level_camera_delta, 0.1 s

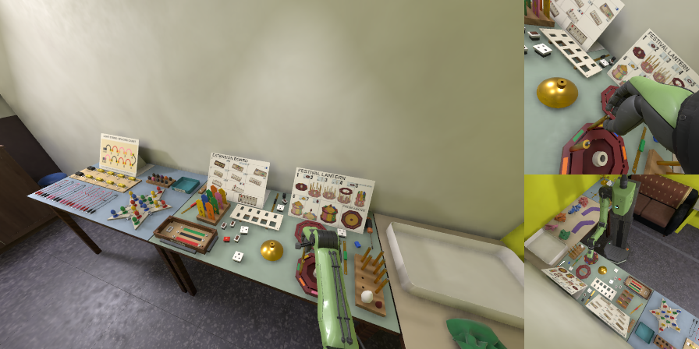R 188 682 434, 0 100 0, 4 0 100, 18, tips 15 31 124, 24 64 125, 6 63 125, -10 40 63. Base. Camera 1609, 0 58 82, 100 0 0

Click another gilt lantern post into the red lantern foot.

R530467496499510500499t500499500i501499500m500500500r500500503 B500500500
